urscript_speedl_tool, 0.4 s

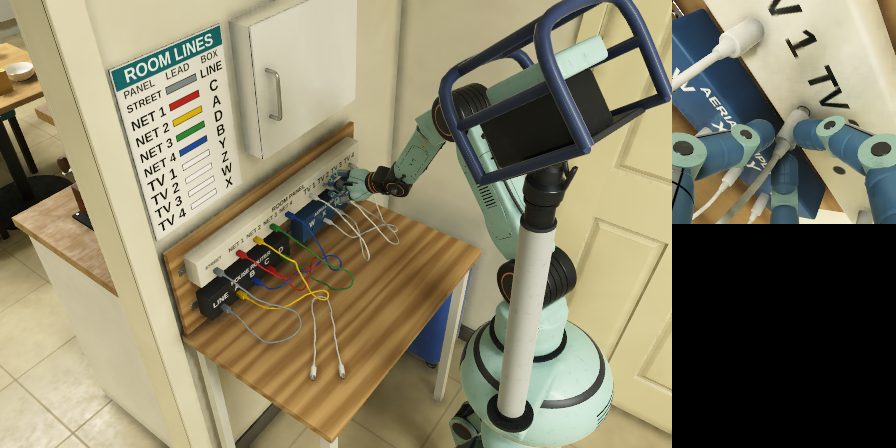R -11 997 1345, -70 50 51, 31 -43 85, 15, tips 0 -16 147, 13 8 146, -13 8 146. Base. Camera 1200, 0 64 76, 100 1 0

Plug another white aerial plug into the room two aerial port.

speedl(in_tool([0.005, 0.000, 0.000, 0.00, 0.00, 0.00]), a=5)
rq_move(255)
set_thumb([0.000, 0.013, 0.000])
set_index([-0.001, 0.001, 0.002])
set_middle([0.011, -0.007, 0.001])
set_base([0.000, 0.000, 0.000])
